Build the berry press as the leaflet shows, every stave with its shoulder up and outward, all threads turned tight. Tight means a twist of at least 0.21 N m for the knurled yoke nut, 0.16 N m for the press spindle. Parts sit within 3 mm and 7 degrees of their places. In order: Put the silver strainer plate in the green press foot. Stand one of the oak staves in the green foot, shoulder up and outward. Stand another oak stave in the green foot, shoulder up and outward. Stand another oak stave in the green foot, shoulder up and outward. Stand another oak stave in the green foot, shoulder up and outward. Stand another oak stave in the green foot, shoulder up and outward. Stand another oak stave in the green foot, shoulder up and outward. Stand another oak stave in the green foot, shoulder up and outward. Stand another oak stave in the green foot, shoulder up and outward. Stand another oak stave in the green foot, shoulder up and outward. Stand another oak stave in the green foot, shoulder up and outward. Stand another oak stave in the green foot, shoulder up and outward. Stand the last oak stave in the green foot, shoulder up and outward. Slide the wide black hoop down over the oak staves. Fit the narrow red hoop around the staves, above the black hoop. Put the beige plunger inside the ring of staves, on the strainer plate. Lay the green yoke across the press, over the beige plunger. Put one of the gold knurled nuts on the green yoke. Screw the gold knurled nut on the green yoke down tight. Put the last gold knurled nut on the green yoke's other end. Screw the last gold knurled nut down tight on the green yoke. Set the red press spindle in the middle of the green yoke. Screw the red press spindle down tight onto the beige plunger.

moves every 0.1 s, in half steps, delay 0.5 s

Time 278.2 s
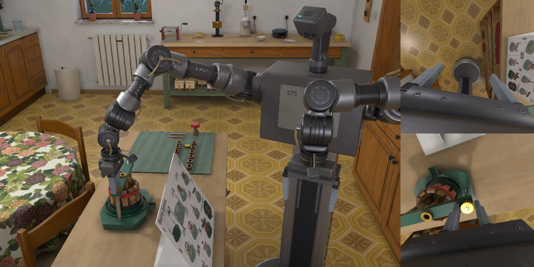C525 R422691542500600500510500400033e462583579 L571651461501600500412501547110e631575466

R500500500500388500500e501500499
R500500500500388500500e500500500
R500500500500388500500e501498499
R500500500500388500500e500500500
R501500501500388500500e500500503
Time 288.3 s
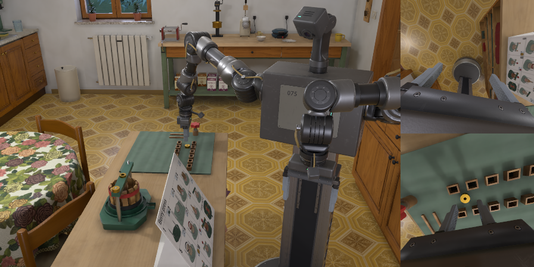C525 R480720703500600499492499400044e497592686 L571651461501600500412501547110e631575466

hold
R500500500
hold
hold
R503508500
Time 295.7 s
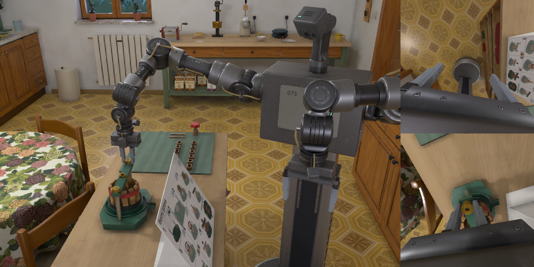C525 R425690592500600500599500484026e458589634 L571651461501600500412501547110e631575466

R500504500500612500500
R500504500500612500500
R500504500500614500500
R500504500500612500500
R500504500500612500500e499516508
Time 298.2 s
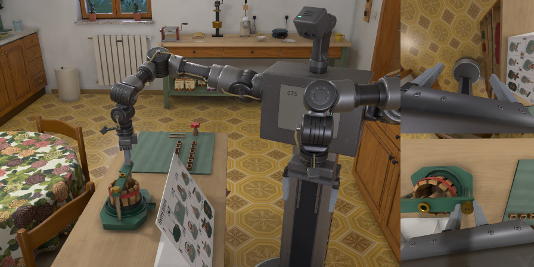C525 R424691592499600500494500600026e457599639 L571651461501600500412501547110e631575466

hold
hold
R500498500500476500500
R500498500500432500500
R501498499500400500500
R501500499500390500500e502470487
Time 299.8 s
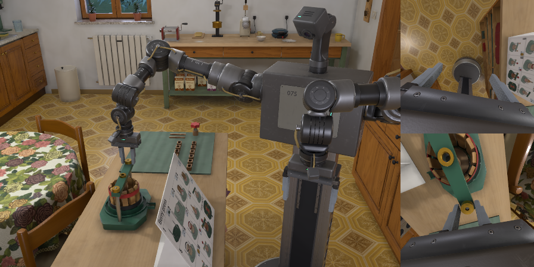C525 R425691592500600500400500498033e458589633 L571651461501600500412501547110e631575466

R501500501500390500500
R500498500500388500500
R500498500500388500500
R500498500500390500500
R501500499499390501500e506476468
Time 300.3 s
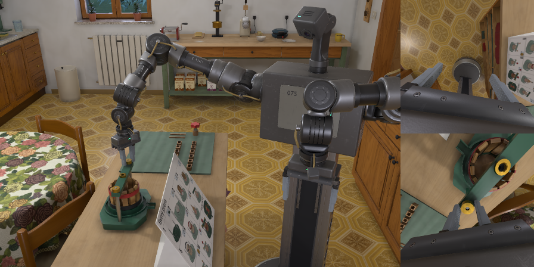C525 R425691592500600500450500413033e459581627 L571651461501600500412501547110e631575466

R500500500499390501500
R500498500500388500500
R501498501500388500500
R501498501500390500500
R500500500500390500500
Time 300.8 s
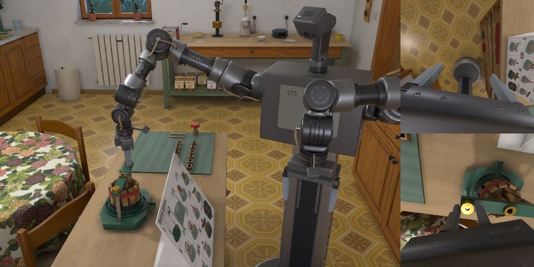C525 R425691592500600500549500413033e460575620 L571651461501600500412501547110e631575466

R500500500500388500500
R500498500500388500500
R500498500500388500500
R500500500500390500500e507492459
R501500501500414500500
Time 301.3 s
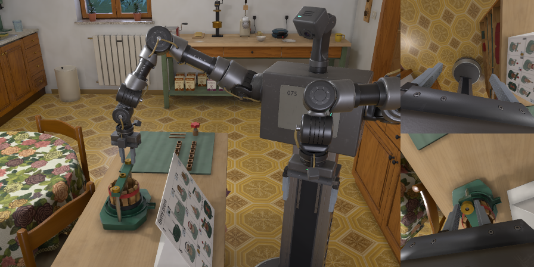C525 R425691592500600500600500497033e462571611 L571651461501600500412501547110e631575466

R500498500500456500500
hold
hold
R501500501500500500484
hold
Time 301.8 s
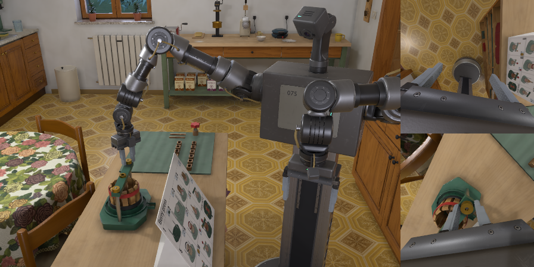C525 R425691592500600500556500583033e463569602 L571651461501600500412501547110e631575466

hold
hold
hold
hold
R501500501500526500500
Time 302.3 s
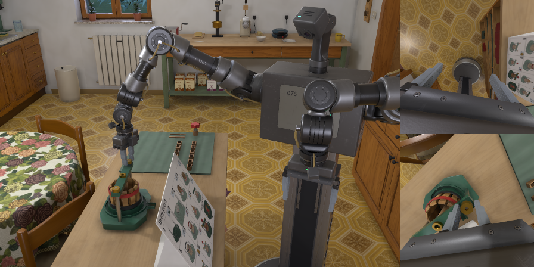C525 R425691593500600500546500589033e463569601 L571651461501600500412501547110e631575466

R501500501500570500500
R501500501499600499500
R501500501499610499500
R501500501500610500500
R501500501500610500500
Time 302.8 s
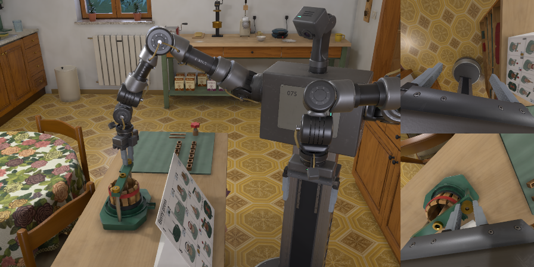C525 R425691592500600500548500588026e463569602 L571651461501600500412501547110e631575466

R501500501500612500500
R501500501500612500500e495512528
R501500501500610500500
R501500501500612500500
R501500501499612499500
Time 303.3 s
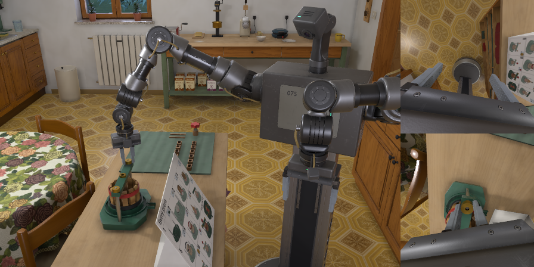C525 R425691592500600500599500515026e462571612 L571651461501600500412501547110e631575466

R501500501500610500500
R501500501500610500500
R501500501500612500500
R501500501500612500500
R501500501500610500500e496522522
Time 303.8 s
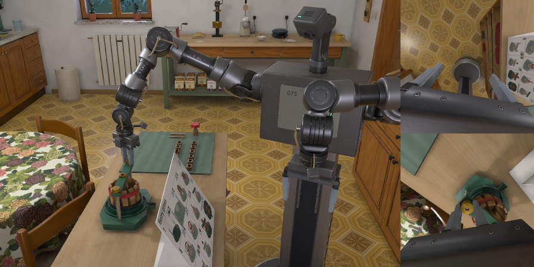C525 R425691592500600500564500423026e461575620 L571651461501600500412501547110e631575466

R501500501500610500500
R501500501500612500500
R501500501500610500500
R501500501500610500500
R501500501500610500500
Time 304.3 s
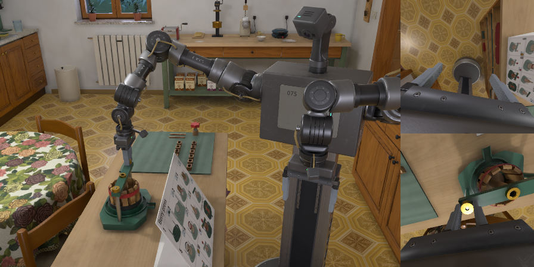C525 R425691592500600500468500405026e459581628 L571651461501600500412501547110e631575466

R501500501500612500500e498522515
R501500501500612500500
R501500501500612500500
R501500501500610500500
R501500501500610500500
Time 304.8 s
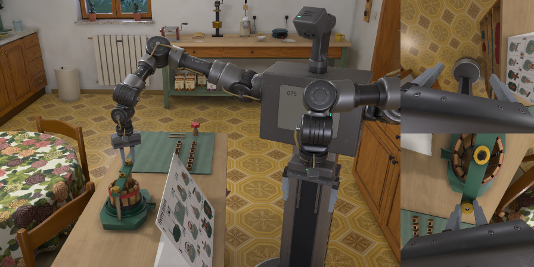C525 R425691592500600500402500478026e458589634 L571651461501600500412501547110e631575466

R501500501500612500500
R501500501500612500500
R501500501500588500500
R501500501500544500500
hold
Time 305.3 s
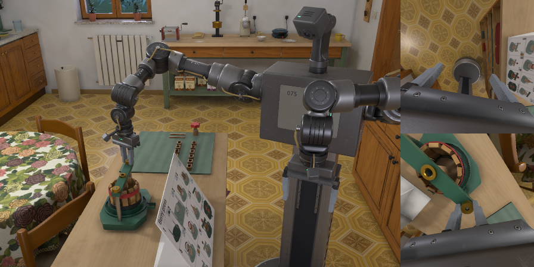C525 R425691592500600500430500572026e457595637 L571651461501600500412501547110e631575466

hold
R501500501500498500510
R501500501500498500507
hold
hold
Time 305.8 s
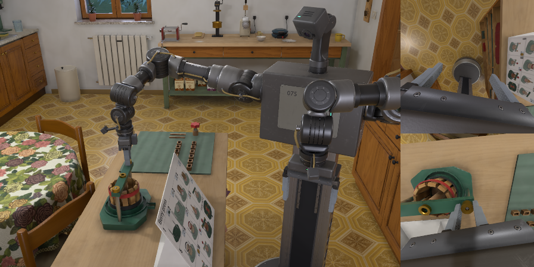C525 R425691592500600500494500600026e457599639 L571651461501600500412501547110e631575466

R501498499500492500500
R501498499500454500500
R501500499500414500500
R500500500500392500500
R500498500500388500500
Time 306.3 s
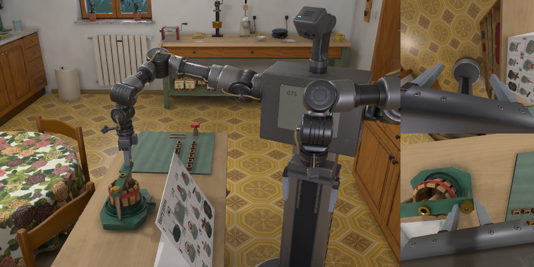C525 R425691593500600500494500600036e457599639 L571651461501600500412501547110e631575466

R500498500500390500500e504470489
R500500500500388500500
R500500500500388500500
R500500500500388500500
R500498500499388501500
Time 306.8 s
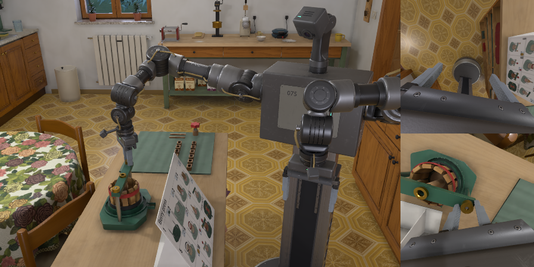C525 R425691592500600500436500577033e457595637 L571651461501600500412501547110e631575466

R501500501500388500500
R500498500500388500500e504470478
R500500500500388500500
R501498499500388500500
R500500500499388501500
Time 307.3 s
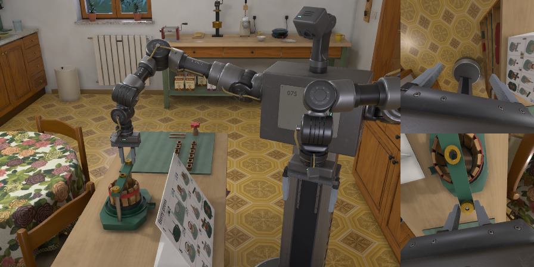C525 R425691592500600500400500496033e458589634 L571651461501600500412501547110e631575466

R500498500499388501500
R501498501500388500500e506472471
R501498501500390500500
R500500500500388500500
R500500500500390500500
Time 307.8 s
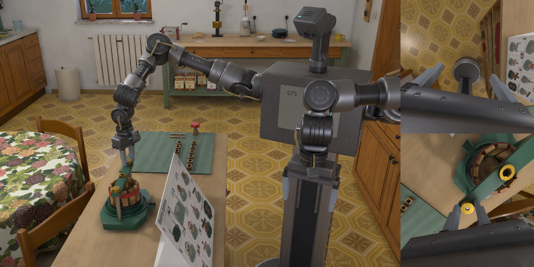C525 R425691592500600501462500408033e459581627 L571651461501600500412501547110e631575466

R500500500500390500500
R500498500500388500500
R500498500500388500500e507482462
R501500499500390500500
R501500499499390499500
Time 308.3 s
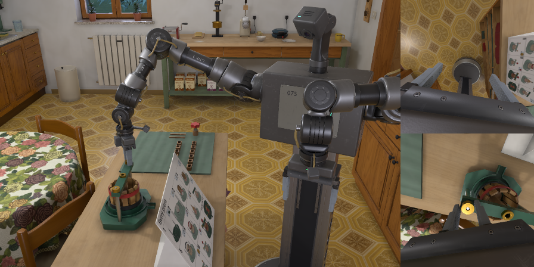C525 R425691592500600500551500414033e460576621 L571651461501600500412501547110e631575466

R500500500499388499500
R499498501499388501500
R501500501500390500500
R500498500500396500500
R500500500500434500500
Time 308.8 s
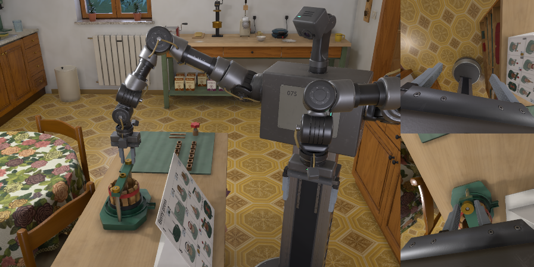C525 R425691592500600500600500510033e462571610 L571651461501600500412501547110e631575466

R500500500500476500500
R501500501
R501498501500500500484
hold
hold
